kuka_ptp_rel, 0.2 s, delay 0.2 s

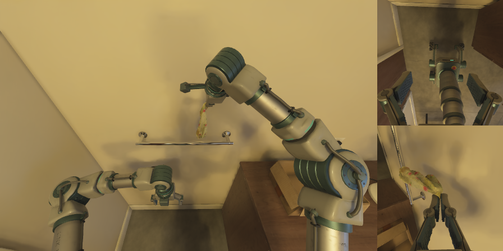R joints 136 17 -84 68 88 -96 -40, 592 -81 1319, 63 0 -77, 77 1 63, 2. L joints 95 35 -80 124 95 -99 90, 379 90 933, 0 0 -100, 0 -100 0, 96. Torso joints 275. Base. Head 0 40. Camera 138 0 1588, 76 0 -65, 0 -100 0

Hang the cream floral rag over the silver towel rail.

R: PTP_REL {A1 -2.88, A2 2.29, A3 -0.43, A4 6.19, A5 -1.70, A6 2.01, A7 3.88}
R: GRIP(5.0)
L: PTP_REL {A1 0.01, A2 -0.07, A3 -0.01, A4 0.10, A5 -0.01, A6 -0.01, A7 0.16}
